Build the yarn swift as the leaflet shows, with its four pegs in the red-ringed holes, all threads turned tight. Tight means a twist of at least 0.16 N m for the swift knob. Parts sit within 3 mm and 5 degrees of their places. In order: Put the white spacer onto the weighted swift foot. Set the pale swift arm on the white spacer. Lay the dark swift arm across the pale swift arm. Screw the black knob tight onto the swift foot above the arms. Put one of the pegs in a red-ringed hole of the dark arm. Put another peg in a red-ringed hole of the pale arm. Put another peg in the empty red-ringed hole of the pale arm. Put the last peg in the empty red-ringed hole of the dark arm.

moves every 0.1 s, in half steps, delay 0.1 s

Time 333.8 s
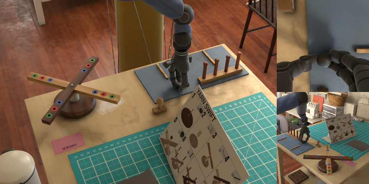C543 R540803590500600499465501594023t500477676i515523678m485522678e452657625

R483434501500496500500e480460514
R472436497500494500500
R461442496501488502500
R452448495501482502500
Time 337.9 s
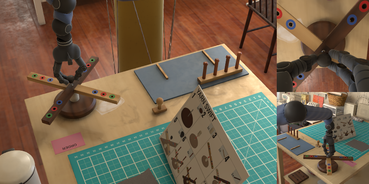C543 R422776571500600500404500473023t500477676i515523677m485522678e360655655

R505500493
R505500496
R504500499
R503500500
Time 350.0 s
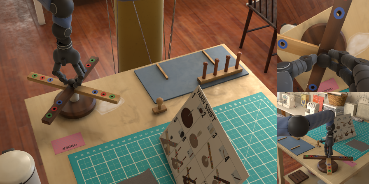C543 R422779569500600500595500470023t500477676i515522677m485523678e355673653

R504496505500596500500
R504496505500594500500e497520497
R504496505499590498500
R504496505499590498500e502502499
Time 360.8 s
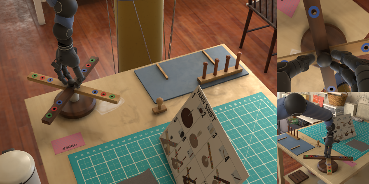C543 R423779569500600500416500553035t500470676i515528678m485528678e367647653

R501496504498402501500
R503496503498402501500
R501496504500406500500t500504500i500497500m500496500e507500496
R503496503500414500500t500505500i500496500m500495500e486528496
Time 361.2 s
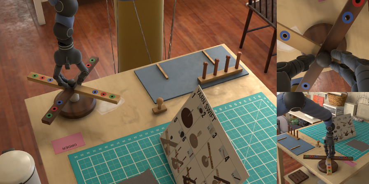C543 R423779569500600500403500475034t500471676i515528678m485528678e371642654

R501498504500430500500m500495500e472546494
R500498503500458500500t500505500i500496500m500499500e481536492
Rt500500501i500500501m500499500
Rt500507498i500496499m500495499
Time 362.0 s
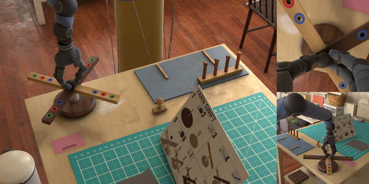C543 R423779569500600500417500445024t500477676i515523677m485523678e367647654

R503496503500540500500e488532495
R501496502500578500500t500515494i500489497m500486496
R501496502500598500500t500514495m500487496
R501496502500600500500t500516493i500488496m500485495
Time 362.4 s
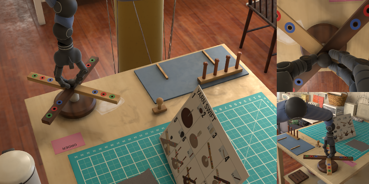C543 R423779569500600500401500489023t500477676i515522677m485523678e364653653

R501496502500602500500t500518493i500487496m500484495e491526495
R501496502500602500500t500519492i500486495m500483494
R500496503500600500500
R501496504499598498500
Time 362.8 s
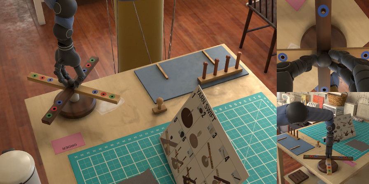C543 R423779569500600500420500560023t500477676i515522677m485522678e361658653

R501496504499602498500e492526496
R501496504500602500500
R501496504500600500500
R501496504500598500500e493526495
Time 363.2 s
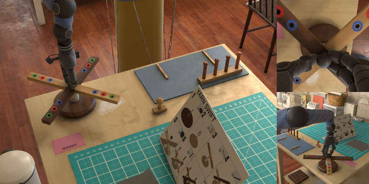C543 R423779568500600500473500596023t500477676i515522677m485522678e360662653

R501496504499600498500
R501496504499600498500e495522497
R502496506502600499500
R502496506502600499500
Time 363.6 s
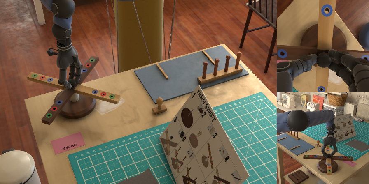C543 R422779569500600500553500585023t500477676i515521677m485522678e357667653

R502496506500598500500t500520492i500488497e495522497
R502496506500594500500
R502496506500594500500e497518497
R502496506500596500500
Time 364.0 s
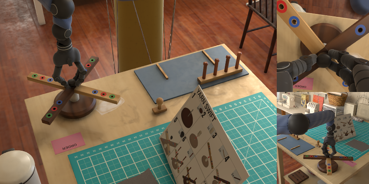C543 R422779569500600500596500529023t500477676i515521678m485522678e356671652

R502496506500596500500e497518497
R504496505499596498500
R504496505499596498500t500519492i500489496m500485495e497518497
R504496505500594500500
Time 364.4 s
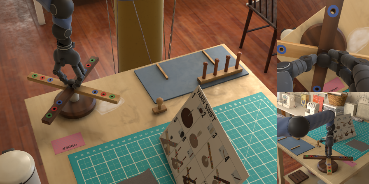C543 R422779569500600499594500466023t500477676i515521678m485522678e355674653

R504496505500594500500
R504496505500590500500e499514498
R504496505500588500500e502502499
R504496505500592500500e503500497
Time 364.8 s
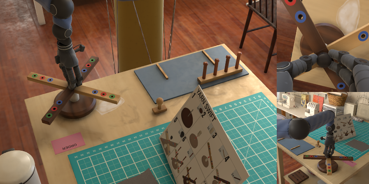C543 R422779569500600500552500414023t500477676i515522678m485522678e354676652

R504496505500594500500t500518493
R503496503500588500500t500509497i500494498m500492498e503498497
R503496503499578498500t500499500i500499500m500499500
R503496503500554500500t500498500i500501500m500502500
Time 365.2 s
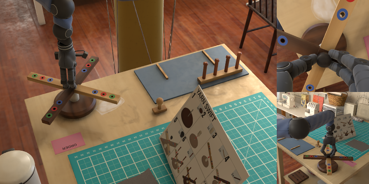C543 R423779570500600499481499402024t500476676i515522678m485523678e355676652

Rt500497500i500503500m500503500
R503498503500478500500t500497500i500504500m500503500
R500496503500436500500t500497500e503492500
R500496503500412500500t500499500
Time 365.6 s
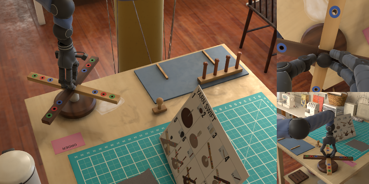C543 R423780570500600500485500401030t500473676i515526678m485526679e355676652

R501496502500404500500t500499500m500502500
R501496502500404500500t500499500i500501500e506488498
R501496502498406501500
R501496502498404501500t500499500
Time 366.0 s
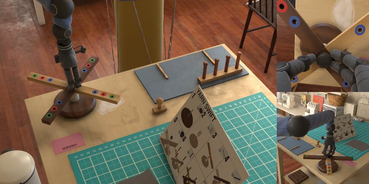C543 R422779569500600500552500415034t500472676i515527678m485528679e355673653

R500498503501406502500e509486498
R500496500501404502500
R503494500498404501500
R503496500498404501500e506488498
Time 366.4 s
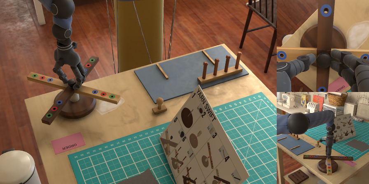C543 R422780569500600500595500470035t500471676i515528678m485528679e356670653

R501496502500404500500
R501496502500402500500e510484497
R501498502500402500500
R504494502498402501500
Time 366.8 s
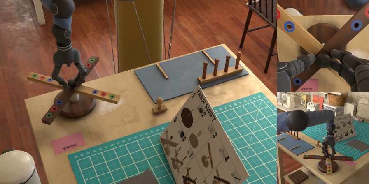C543 R422780569501600500587500548035t500471676i515528678m485528679e358665653

R504496502498400501500e512484495
R504496502500400503500
R504494502498400501500
R504496502500400500500e512484498
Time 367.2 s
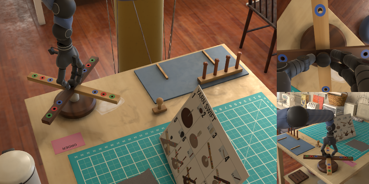C543 R422779569500600500540500592035t500471676i515528678m485528679e360662653

R503498503500400500500
R504496502498400501500e516478497
R504496502498402501500
R503494503500400503500
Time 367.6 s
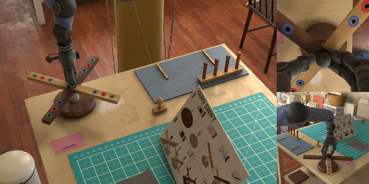C543 R423779569500600499459501591035t500471676i515528678m485528679e363656653

R501496504501400502500e516480497
R503498503500400500500
R504496502500400500500
R502496506500402500500e517476499
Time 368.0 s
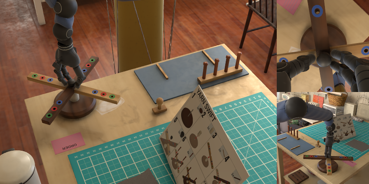C543 R423780569500600500412500547035t500471676i515528678m485528679e365652653

R502496506498400501500
R504494505498400501500
R503496503500406500500t500504500i500495500m500494499e507496496
R500496503500418500500e486526496
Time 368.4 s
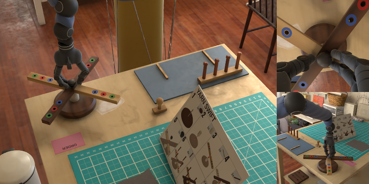C543 R423779569500600500405500468033t500472676i515527678m485528678e369645654

R498498504500442500500t500504500i500495500e478540495
R500498503500474500500t500504500i500495500m500500499
Rt500501500i500499500m500499500
Rt500508498i500494498m500495499
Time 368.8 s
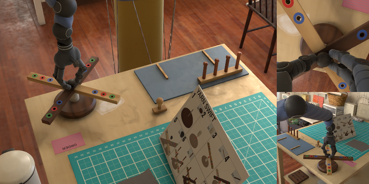C543 R423779569500600500417500444026t500475677i515523679m485524678e365649654

Rt500515495i500489496m500488497
Rt500520492i500484494m500484495
Rt500518492
R503496503500520500500t500519492i500484494m500484494e488532495
R503496503500556500500m500484495e476552493
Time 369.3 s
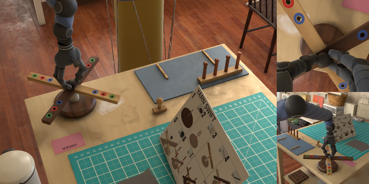C543 R423779569500600500416500446023t500477676i515522678m485523678e364651653

R501496502500584500500
R501496502500596500500
R503496503500598500500
R503496503499598498500e493526495
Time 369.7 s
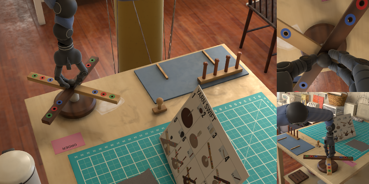C543 R423779569500600500400500505023t500477676i515522678m485522678e361659653

R503496503499594498500
R501496504500594500500
R501496504500592500500e501512494
R501496504500594500500
